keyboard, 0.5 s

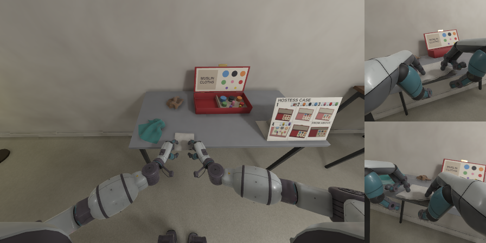R 51 730 412, -46 75 47, 0 -53 85, 31, tips 22 23 153, 22 93 155, 9 54 93. L -38 733 413, 47 75 47, 2 52 -85, 32, tips 21 -23 153, 22 -96 155, 9 -54 93. Base. Head 0 48. Camera 732, 0 74 67, 100 0 0

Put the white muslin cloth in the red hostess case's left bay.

R> d9 r9 w5 i12 x11 thumb 0 4 0 index 0 -3 0 L> a5 r9 w5 i12 x9 thumb 0 -3 0 index 0 6 0
